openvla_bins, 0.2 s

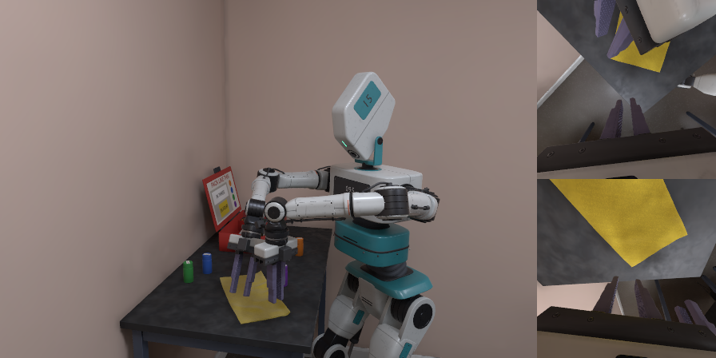R -88 346 1207, -19 97 -18, 88 9 -46, 38. L 21 337 1118, -1 98 19, 73 -13 68, 18. Base. Camera 669, 0 -98 -19

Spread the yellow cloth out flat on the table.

125 127 134 130 155 130 84 128 128 128 129 123 128 55 128 128 128
